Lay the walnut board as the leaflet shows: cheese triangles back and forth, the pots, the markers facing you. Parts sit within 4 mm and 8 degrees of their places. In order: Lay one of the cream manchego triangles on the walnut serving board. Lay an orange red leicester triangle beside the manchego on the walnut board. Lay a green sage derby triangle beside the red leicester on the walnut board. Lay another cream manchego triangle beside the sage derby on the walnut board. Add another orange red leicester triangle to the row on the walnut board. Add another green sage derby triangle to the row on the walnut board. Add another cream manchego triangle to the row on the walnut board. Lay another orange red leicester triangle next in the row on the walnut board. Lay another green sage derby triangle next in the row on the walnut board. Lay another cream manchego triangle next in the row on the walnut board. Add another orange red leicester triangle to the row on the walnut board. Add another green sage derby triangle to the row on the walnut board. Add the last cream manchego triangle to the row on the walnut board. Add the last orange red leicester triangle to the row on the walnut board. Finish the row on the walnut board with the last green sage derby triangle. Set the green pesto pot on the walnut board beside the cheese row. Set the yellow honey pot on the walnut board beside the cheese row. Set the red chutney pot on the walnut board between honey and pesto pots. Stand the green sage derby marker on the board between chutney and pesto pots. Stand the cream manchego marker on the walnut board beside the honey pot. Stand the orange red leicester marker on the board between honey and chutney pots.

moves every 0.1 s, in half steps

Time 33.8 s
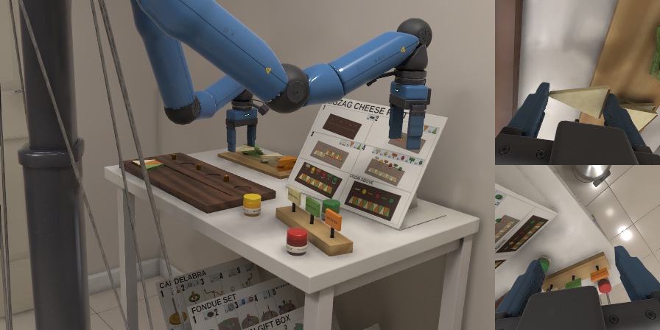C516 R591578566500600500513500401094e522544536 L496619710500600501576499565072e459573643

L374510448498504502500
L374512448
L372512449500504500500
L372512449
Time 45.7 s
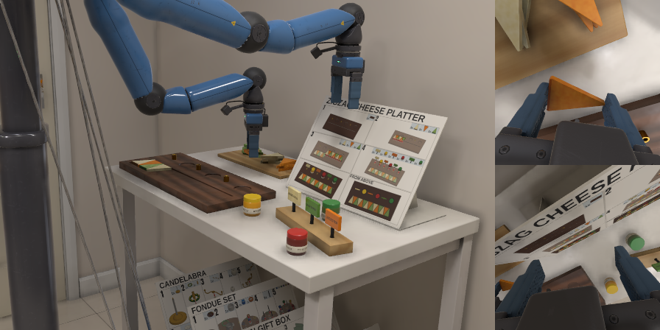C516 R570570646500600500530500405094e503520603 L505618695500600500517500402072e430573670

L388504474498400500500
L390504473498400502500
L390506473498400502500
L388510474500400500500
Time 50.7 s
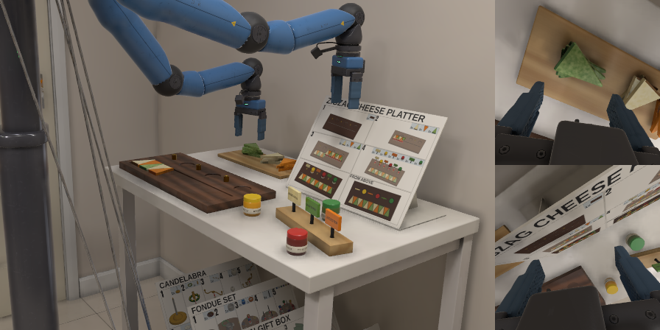C516 R570570646500600500530500405094e503521603 L507615742499600500579500438085e443561693

L530496526502518498500
L513498511502508498500
L504498504
hold
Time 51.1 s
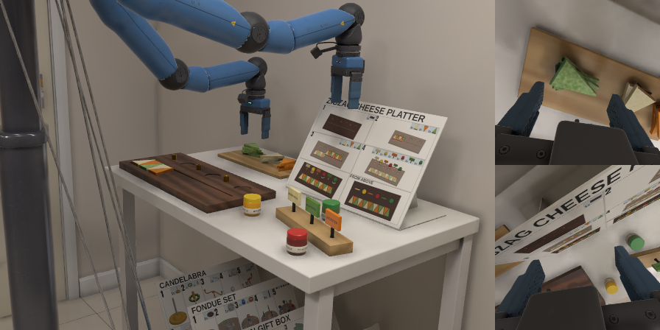C516 R570570646500600500530500405094e503521603 L510615745500600500575500434085e447557696

L500500500
hold
L500502500500502500500
L500506500500510500500
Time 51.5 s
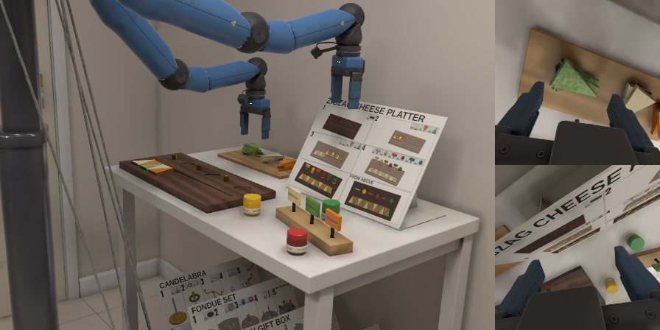C516 R570570646500600500530500405094e503521603 L510615745500600500574500432085e447557696

L498512498500520500500
L498522498500538500500
L500530500500552500500
L500528500500544500500
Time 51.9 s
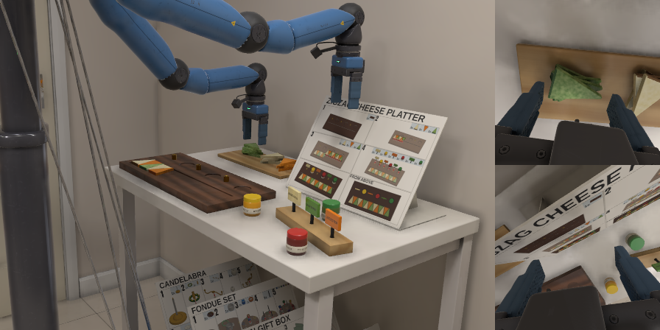C516 R570570646500600500530500405094e503521603 L510620745500600500550500414085e447557696

L500526500500528500500
L498522500500514500500
L500514500
L500508498
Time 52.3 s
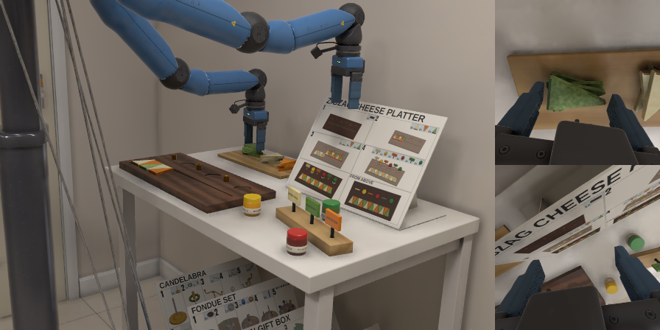C516 R570570646500600500530500405094e503521603 L510625745500600500542500409085e447556697

L500502498500500500486
hold
L498500500
hold
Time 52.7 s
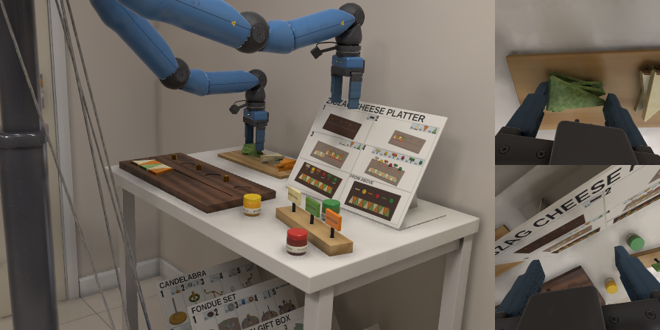C516 R570570646500600500530500405094e503521603 L510625744500600500542500409073e447556697

hold
L500500500
hold
L500494500
L498488496500502500500
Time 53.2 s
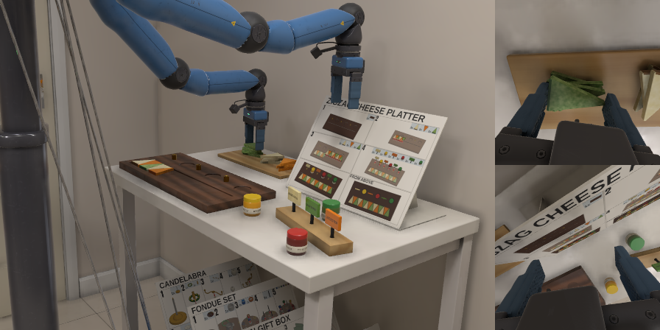C516 R570570646500600500530500405094e503521603 L510624744500600500542500409072e447556697

L489478489500506500500
L476470476500512500500
L457474455500524500500
L437486434500536500500
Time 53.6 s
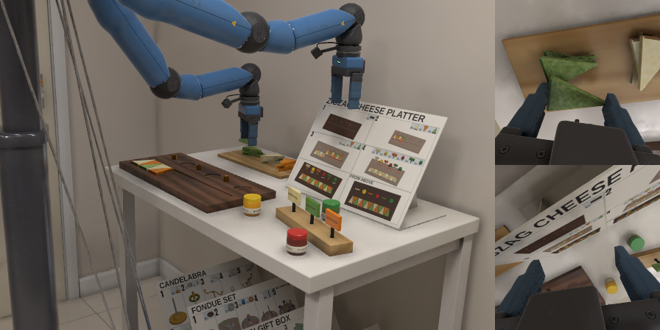C516 R570570646500600500530500405094e503520603 L503619737500600500529500404072e441563691

L420494417500546500500
L411498406500552502500
L407502400500554502500
L405504400498554502500
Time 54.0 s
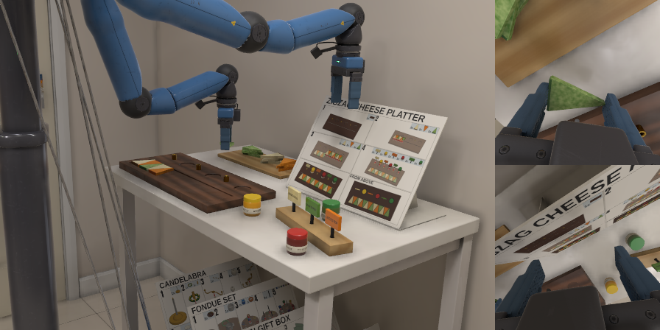C516 R570570646500600500530500405094e503520603 L484619717500600501490501400072e421575675

L405506398498556502500
L405508400500556500500
L405512400500556500500
L405514400498554502500
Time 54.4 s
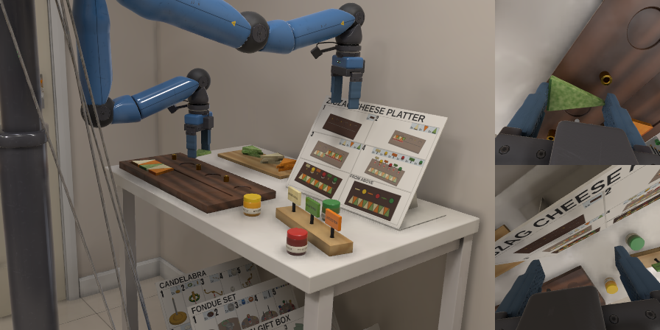C516 R570570646500600500530500405094e503520603 L463621695500600501450501413072e398580659

L409516404498552502500
L416516411498550500500
L431514426500540500500
L448510445500530500500
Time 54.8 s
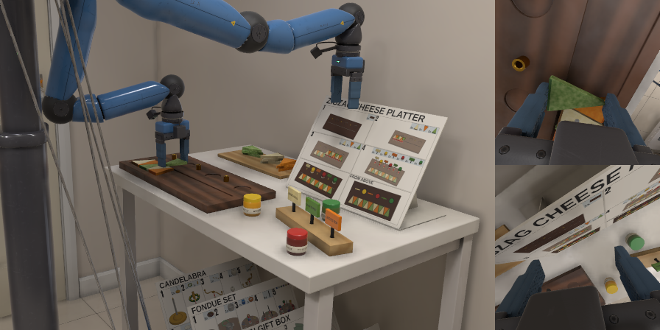C516 R570570646500600500530500405094e503520603 L447624677500600501424501434072e374576650

L470506468498518500500
L487502487498508500500
L498502496
hold
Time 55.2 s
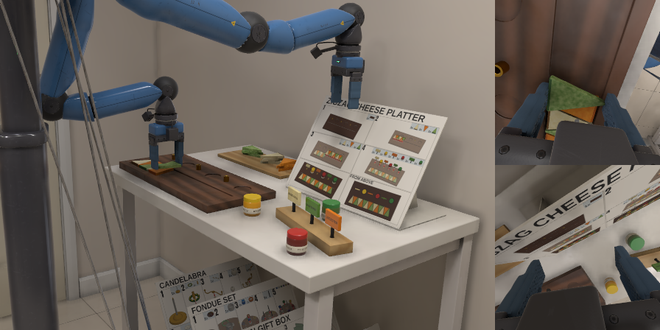C516 R570570646500600500530500405094e503520603 L444624674500600500420500439072e368574650

hold
L498498498
L498500498
L498506500500500502500
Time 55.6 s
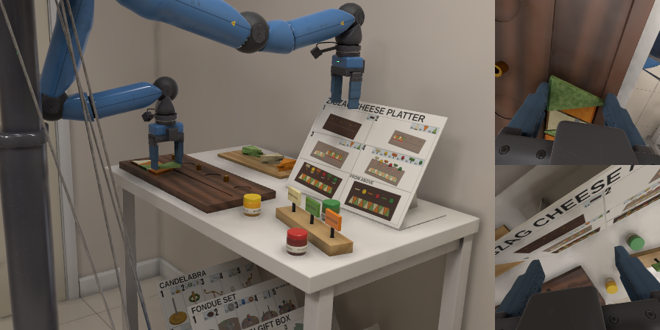C516 R570570646500600500530500405094e503521603 L444625674500600500421500439072e368574650

L498514500500502502500
L498516500
L498516502
L498512504
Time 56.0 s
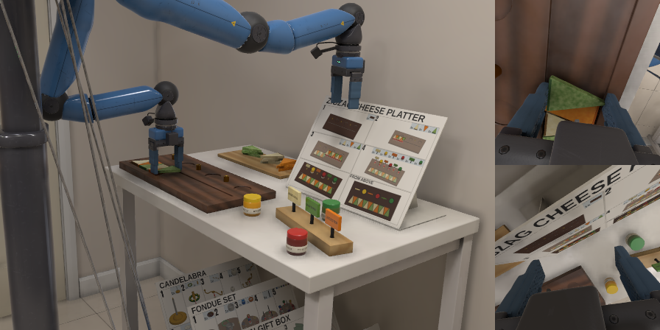C516 R570570646500600500530500405094e503521603 L443628674499600500420500440072e368574650

L498510504
hold
L500502500500500500513
hold
